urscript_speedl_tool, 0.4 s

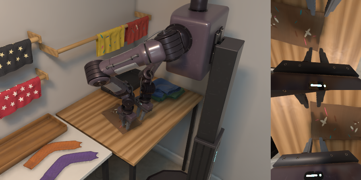R 52 969 1200, -19 98 -1, -71 -13 70, 24. L -31 971 1117, -7 99 12, 71 14 -69, 24. Base. Camera 1822, 1 54 84, 100 -3 0

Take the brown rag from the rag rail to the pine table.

speedl(in_tool([0.005, -0.015, 0.013, 0.01, -0.01, 0.09]), a=5) # right
rq_move(199) # right
speedl(in_tool([-0.002, 0.002, 0.011, -0.03, 0.02, 0.09]), a=5) # left
rq_move(198) # left
set_base([0.000, 0.000, 0.000])
